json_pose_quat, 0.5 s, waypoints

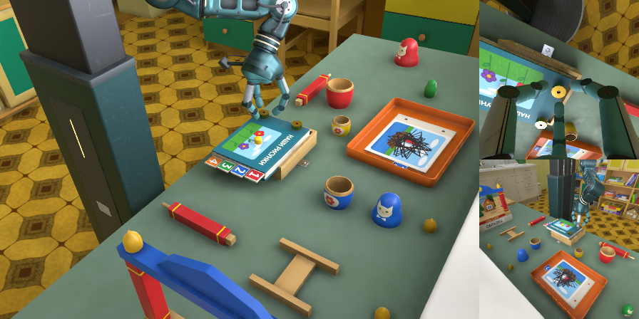R 205 -216 82, 0 1 -100, 100 -10 0, 42, tips 0 -29 152, 26 15 152, -25 15 153. Base. Camera -541 -765 670, 59 51 -63, 61 -79 -7
{"arm": {"position": [0.205, -0.216, 0.082], "rotation": [0.003, -0.740, -0.672, -0.002], "gripper": 0.042, "thumb": [0.000, -0.029, 0.152], "index": [0.026, 0.015, 0.152], "middle": [-0.025, 0.015, 0.153]}, "base": [0.000, 0.000, 0.000]}

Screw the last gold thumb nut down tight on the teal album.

{"arm": {"position": [0.216, -0.234, 0.164], "rotation": [-0.128, -0.645, -0.752, 0.046], "thumb": [0.000, -0.028, 0.152]}}
